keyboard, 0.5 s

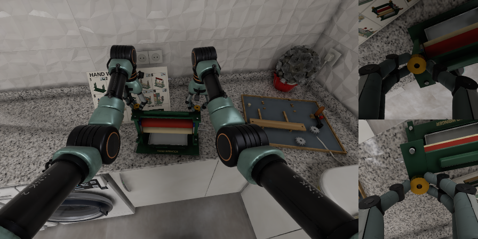R 82 521 525, 0 100 0, -98 0 19, 20, tips 0 -19 145, 12 17 146, -12 20 146. L -188 520 536, 0 100 0, 89 0 -45, 21, tips 0 19 145, 12 -19 147, -12 -19 147. Base. Head 0 49. Camera 757, 0 75 66, 100 0 0

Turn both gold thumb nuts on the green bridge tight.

R> a1 e55 x15 index 0 1 0 L> a1 e55 x15 index 0 -1 0
